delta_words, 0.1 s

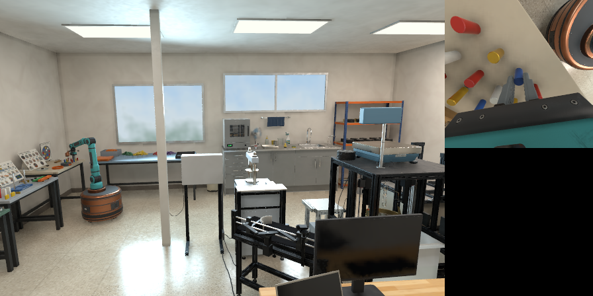R -2500 850 4285, 0 100 0, 91 0 -42, 19. Base. Camera 897, 0 16 99, 100 1 0

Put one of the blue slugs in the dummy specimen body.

R right 1 up 32 near 8 close 6
